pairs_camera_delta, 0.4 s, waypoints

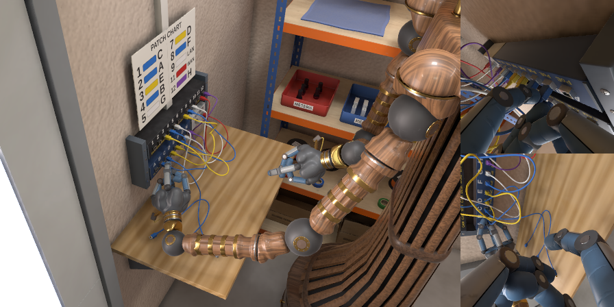R 161 63 1469, -80 22 55, 23 97 -6, 0, tips 0 17 153, 27 0 179, 0 -25 110, -27 0 179. L -219 51 1502, -14 -84 52, -99 16 -2, 0, tips 0 -33 116, 10 2 178, 0 8 148, -12 -2 178. Base. Camera 1254, 5 -75 -66

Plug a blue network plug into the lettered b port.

R: position x=+0 y=+0 z=+0 thumb thumb_x=+0 thumb_y=+4 thumb_z=-5 index index_x=+0 index_y=+0 index_z=+0 middle middle_x=+0 middle_y=-1 middle_z=+3 ring ring_x=-1 ring_y=+0 ring_z=+0 | L: position x=+1 y=+1 z=-2 rotation rx=+0.1 ry=-0.2 rz=+0.1 thumb thumb_x=+0 thumb_y=-1 thumb_z=+3 index index_x=+12 index_y=+0 index_z=+0 middle middle_x=+0 middle_y=+9 middle_z=-9 ring ring_x=-11 ring_y=+1 ring_z=+0 | base forward=+0 left=+0 turn_left=+0.1
